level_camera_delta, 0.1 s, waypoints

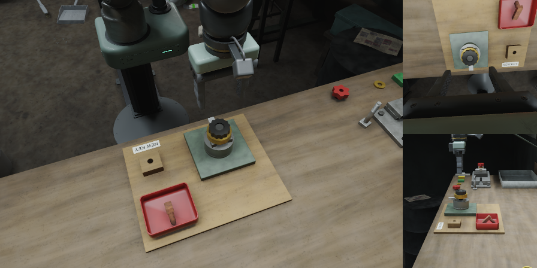R 31 415 391, 0 100 0, -94 0 -34, 73. Camera 622, -2 81 58, 100 2 0

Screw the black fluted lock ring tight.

done
